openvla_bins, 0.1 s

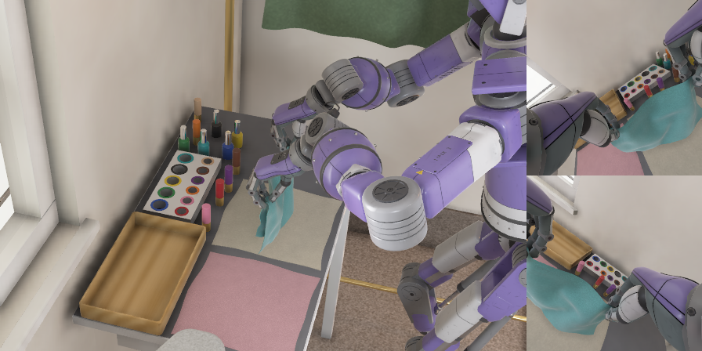R 53 -59 1841, -4 78 63, -97 -19 17, 0, tips 16 38 126, 23 51 126, 4 52 126, -13 47 122. L 20 45 1700, -4 77 63, 97 19 -17, 0, tips 15 -49 122, 21 -62 125, 4 -66 125, -12 -61 122. Base. Camera 1281, 4 -78 -63

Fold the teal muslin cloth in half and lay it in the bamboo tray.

128 128 128 128 128 128 0 128 128 128 128 128 128 128 128 128 128 128 128 128 128 128 128 128 128 0 128 128 128 128 128 128 128 128 128 128 128 128 135 140 128
